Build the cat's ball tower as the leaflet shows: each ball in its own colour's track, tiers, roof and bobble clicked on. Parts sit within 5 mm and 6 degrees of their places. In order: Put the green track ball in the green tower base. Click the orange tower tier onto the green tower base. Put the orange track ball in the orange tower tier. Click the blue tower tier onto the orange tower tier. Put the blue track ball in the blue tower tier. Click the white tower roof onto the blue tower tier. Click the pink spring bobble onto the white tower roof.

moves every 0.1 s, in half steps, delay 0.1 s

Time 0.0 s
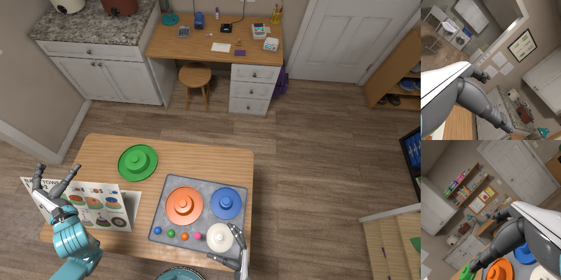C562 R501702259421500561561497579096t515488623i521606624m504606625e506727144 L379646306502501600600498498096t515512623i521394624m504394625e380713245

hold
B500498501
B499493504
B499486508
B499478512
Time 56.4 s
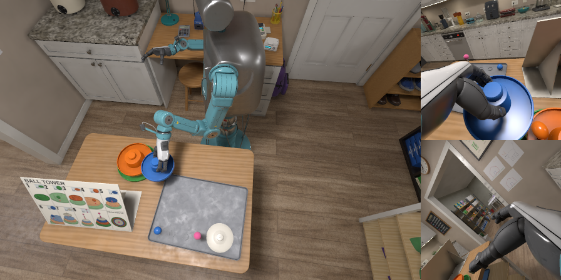C562 R407710493470500405405497530096t515488623i521606624m504606625e512729552 L427727342455587482463500593053t515487625i522420625m504419625e489735392

L421492531500538500500e473492492
L418496533501538502500e470490492
L413500537501540502500e469488487
L409508537500538503500e476486466
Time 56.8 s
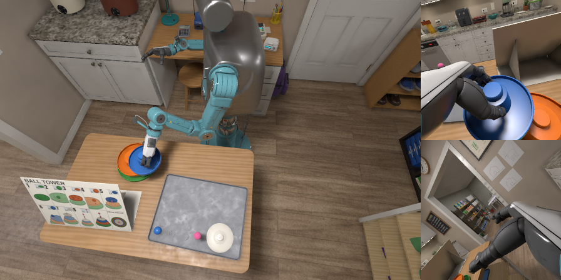C562 R407710493470500405405497530096t515488623i521606624m504606625e512729552 L410726350452588495490500599053t515487625i522420625m504419625e483734390

L410518536500534503500e484484443
L429530528500526500500e493484439
L458536517500518500500e506492459
L481528508501510502500e512500482
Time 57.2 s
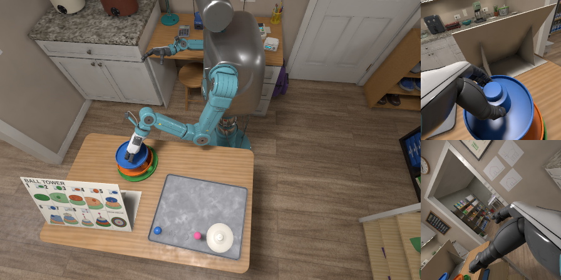C562 R407710493470500405405497530096t515488623i521606624m504606625e512729552 L392730358452588506514500599053t515487625i522420625m504419625e479730381

L495514503
hold
hold
hold
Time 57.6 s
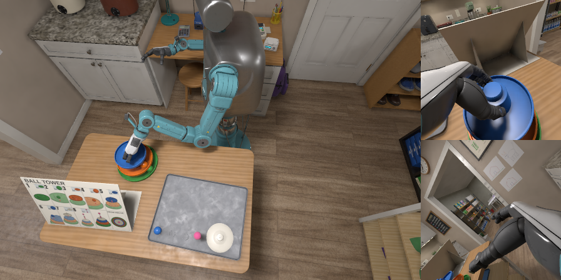C562 R407710493470500405405497530096t515488623i521606624m504606625e512729552 L390733359452587509519500598053t515487625i522420625m504419625e480730378

L500502500502500499500
L497506500502500496500
L497510500501500494500
L498510501t505458487i498527494
L500512500
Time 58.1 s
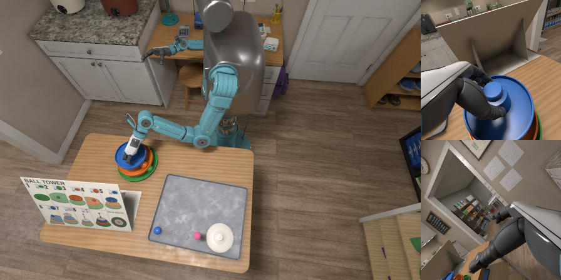C562 R407710493470500405405497530096t515488623i521606624m504606625e512729552 L390735359454588510519499598053t515487625i522420625m504419625e479730379

L500512500
L500510500
L500510500
L500512500t502459487
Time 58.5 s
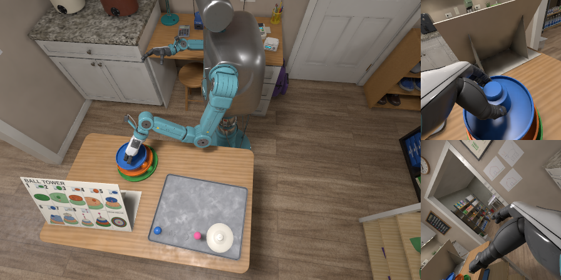C562 R407710493470500405405497530096t515488623i521606624m504606625e512729552 L390737359454588510519499598053t517487625i520420625m503419625e480731379

L500512500
L500514500
L500516500
L500520500
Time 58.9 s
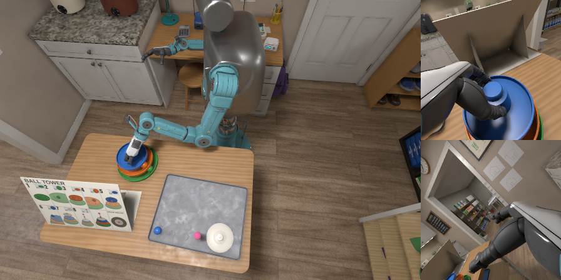C562 R407710493470500405405497530096t515488623i521606624m504606625e512729552 L390738359454588509519500598053t517487624i520420625m503420625e481731379

L499524498
L500530500
L500534500
L500536500
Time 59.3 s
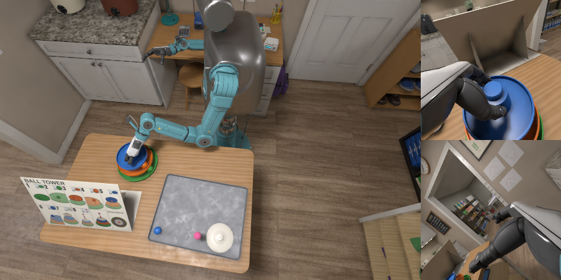C562 R408710493470500405405497530096t515488623i521606624m504606625e512729552 L390739359453588509519500598053t517488624i521421625m504420625e482731379

L497540500
L497544500
L497502500502500496500
hold
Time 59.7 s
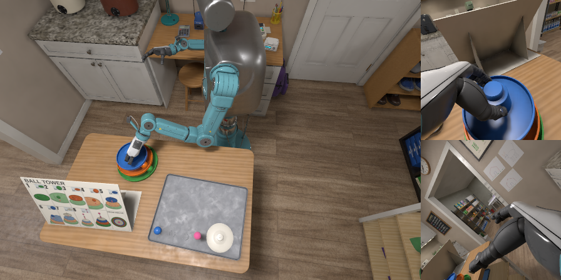C562 R408710493470500405405497530096t515488623i521606624m504606625e512729552 L390739359452587509519501598053t518488624i521421625m504421624e483732379

hold
hold
hold
hold
L500506500502500496500t501477497i500513498m501507499
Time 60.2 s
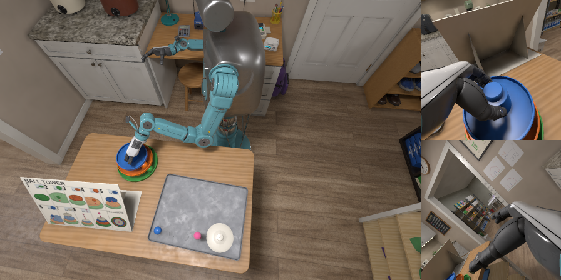C562 R407710493470500405405497530096t515488623i521606624m504606625e512729552 L390739359453588509519500598053t517489624i520421625m503421625e482731380

L500504500t501500500i500500501m500501500
L500502500t500501500i500499500m500499500
L501498502t500501500i499499500m500498500
L503480500t500501500i499498500m500498500
